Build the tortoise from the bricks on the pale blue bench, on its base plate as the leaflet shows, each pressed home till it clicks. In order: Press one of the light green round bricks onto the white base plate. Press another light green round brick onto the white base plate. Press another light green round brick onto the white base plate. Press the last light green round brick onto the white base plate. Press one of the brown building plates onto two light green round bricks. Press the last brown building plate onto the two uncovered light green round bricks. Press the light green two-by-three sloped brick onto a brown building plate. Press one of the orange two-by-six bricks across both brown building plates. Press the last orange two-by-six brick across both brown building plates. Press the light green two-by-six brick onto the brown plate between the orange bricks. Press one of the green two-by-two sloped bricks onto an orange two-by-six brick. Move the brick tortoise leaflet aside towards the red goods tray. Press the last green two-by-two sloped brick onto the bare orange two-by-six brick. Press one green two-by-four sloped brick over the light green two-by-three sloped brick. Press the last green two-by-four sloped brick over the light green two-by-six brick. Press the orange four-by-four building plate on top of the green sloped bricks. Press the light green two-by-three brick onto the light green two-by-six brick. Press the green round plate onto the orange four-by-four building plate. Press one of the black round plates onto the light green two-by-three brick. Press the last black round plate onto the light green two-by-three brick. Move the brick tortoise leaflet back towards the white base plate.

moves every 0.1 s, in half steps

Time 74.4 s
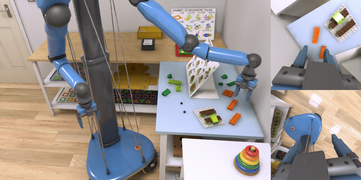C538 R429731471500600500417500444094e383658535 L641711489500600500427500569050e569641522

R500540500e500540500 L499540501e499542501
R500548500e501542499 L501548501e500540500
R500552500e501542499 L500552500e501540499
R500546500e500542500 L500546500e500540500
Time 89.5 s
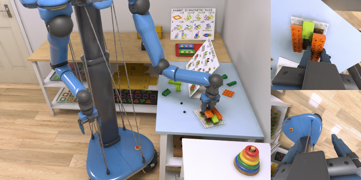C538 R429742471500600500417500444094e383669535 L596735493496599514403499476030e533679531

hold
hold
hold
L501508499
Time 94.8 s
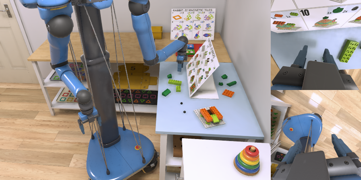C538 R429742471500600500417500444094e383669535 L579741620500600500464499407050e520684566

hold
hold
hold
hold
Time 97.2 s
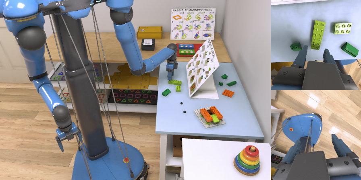C538 R407742442500600500417500444094e361669506 L557742592500600500464500407050e499684537

L500528500
L501552501
L501548501
L500532503500500500500
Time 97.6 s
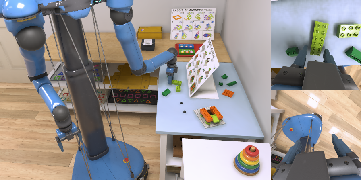C538 R407742442500600500417500444094e361669506 L557750592500600500464500407050e499684538

L499518501
hold
hold
L500498497500500500460
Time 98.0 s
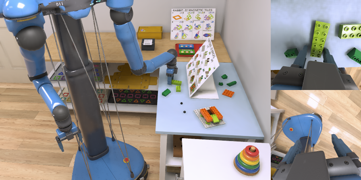C538 R407742442500600500417500444094e361669506 L557752592500600500464500407050e500684538

L500498497500500500460
L500500500500500500460
hold
L500500500500500500460
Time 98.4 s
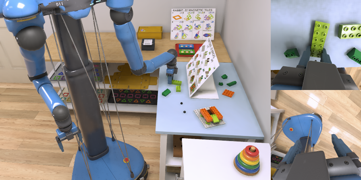C538 R407742442500600500417500444094e361669506 L557752592500600500464500407031e500684538

L500498500500500500467
L500494500
L501472496
L501450484500504500500
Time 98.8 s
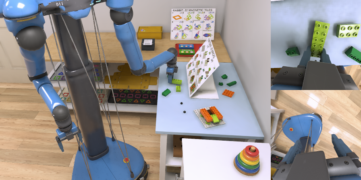C538 R407742442500600500417500444094e361669506 L557748591500600500464500407031e499684537

L504450452500514500500
L505466418500522500500
L509482399500528500500
L516490395499530501500
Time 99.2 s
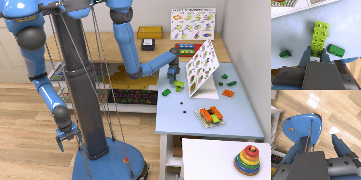C538 R407742442500600500417500444094e361669506 L559741573500600501448500415031e494686530

L524492397499530501500
L534492401499530499500
L547488408499530499500
L558486412497532500500
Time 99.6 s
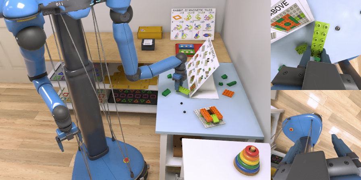C538 R407742442500600500417500444094e361669506 L567739552500600501430500429031e492686525

L563486414499532501500
L568486415500530500500
L569484417499530499500
L566484420499530499500
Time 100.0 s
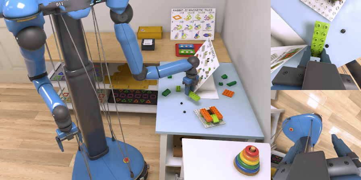C538 R407742442500600500417500444094e361669506 L582736534499600501415500447031e501685525

L566484420499530499500
L566484420499530499500
L565486421500530500500
L558492428500528500500
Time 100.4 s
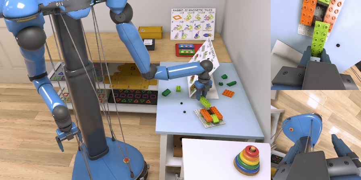C538 R407742442500600500417500444094e361669506 L596733516499600501405500468031e515681521

L543506447499520499500
L526518469499512499500
L512514487
L504504496
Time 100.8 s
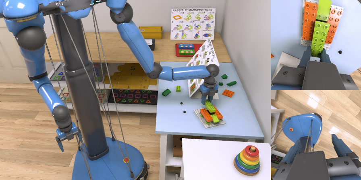C538 R407742442500600500417500444094e361669506 L601735510500600501403500475031e522678518

hold
L500500500
hold
hold
L500500500
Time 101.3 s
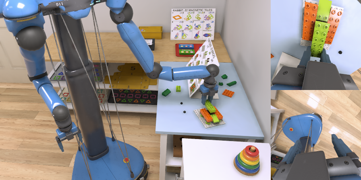C538 R407742442500600500417500444094e361669506 L601735510500600501403500475031e522678518

hold
hold
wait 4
L500502500502500486500
L501504499506500473500
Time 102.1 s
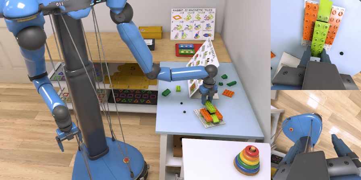C538 R407742442500600500417500444094e361669506 L601736510507600502403507475031e519679518

L500508500506500479500
L500514500
L500516500
L500514500
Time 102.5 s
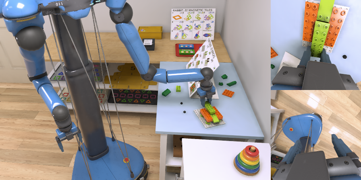C538 R407742442500600500417500444094e361669506 L601738510514599504404514475031e514681518

L496508499
L493502499499500501500
L496504499497500509500
L499508499496500516500
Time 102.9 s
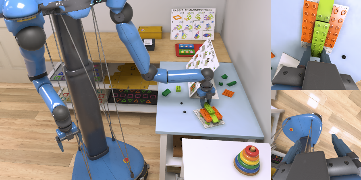C538 R407742442500600500417500444094e361669506 L600740509509600503404510475031e515681518

L503510500495500517500
L501510501496500516500
L503508500499500510500
L501506499
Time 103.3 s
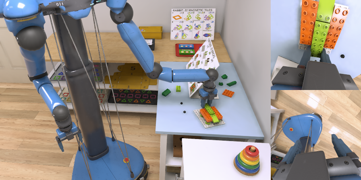C538 R407742442500600500417500444094e362669506 L601742509499600501403500475031e522678518

hold
L499500499
hold
hold
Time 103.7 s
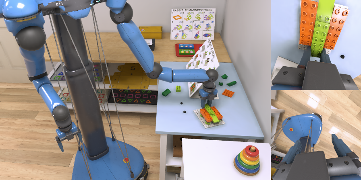C538 R407742442500600500417500444094e361669506 L601743509500600501403500475031e522678518

L500500500500500500510
L500500500500500500508
hold
hold
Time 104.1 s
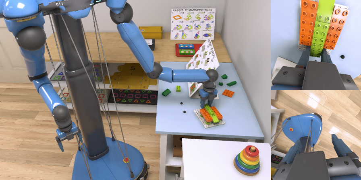C538 R407742442500600500417500444094e361669506 L601743509500600501403500475040e522678518

hold
hold
L499496501
L499478501
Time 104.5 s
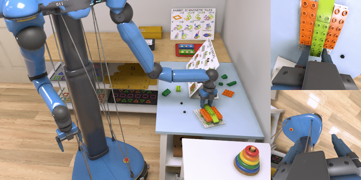C538 R407742442500600500417500444094e361669506 L601742509500600501403500475039e522678518

L500462494500500500471
L509470467
L515486443
L511498456499502501500
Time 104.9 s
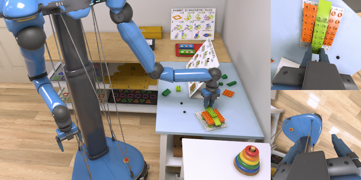C538 R407742442500600500417500444094e361669506 L603737501500600501403500475024e524677515

L505504483
L501510499
L500514503
L499522501
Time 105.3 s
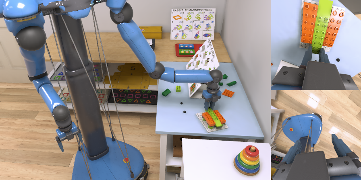C538 R407742442500600500417500444094e361669506 L603739501499600500403499476024e525676514

L497528500
L499524499501500501500
L499520499
hold
